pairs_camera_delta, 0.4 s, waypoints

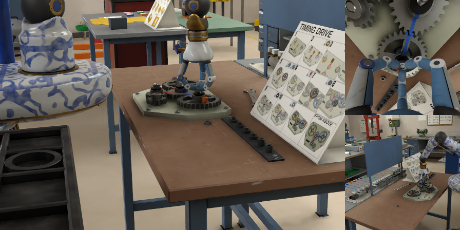R 79 -75 1626, 3 96 28, 98 -9 19, 14, tips 0 -15 132, 13 7 132, -13 7 132. Base. Camera 452, -3 -96 -28

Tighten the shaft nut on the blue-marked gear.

position x=+1 y=+0 z=+0 rotation rx=+1.5 ry=+50.0 rz=+14.6 grip=-13 thumb thumb_x=+0 thumb_y=+5 thumb_z=-4 index index_x=-8 index_y=-5 index_z=-6 middle middle_x=+9 middle_y=-5 middle_z=-5 | base forward=+0 left=+0 turn_left=+0.0
